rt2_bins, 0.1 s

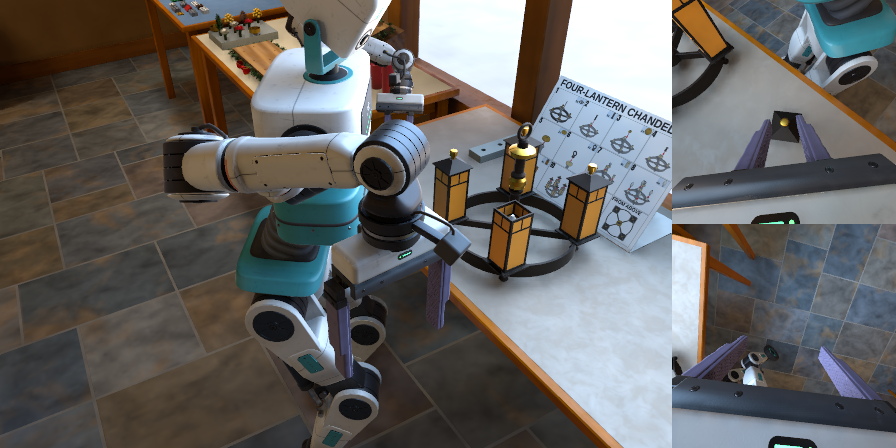R 234 -619 1145, 0 0 -100, -77 -64 0, 128. L 191 345 861, -3 -57 -82, -100 6 0, 44. Base. Camera 264 -1138 1701, -14 80 -59, 99 13 -5

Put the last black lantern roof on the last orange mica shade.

0 128 128 128 128 128 128 0 128 127 126 128 128 128 167 128 128 128
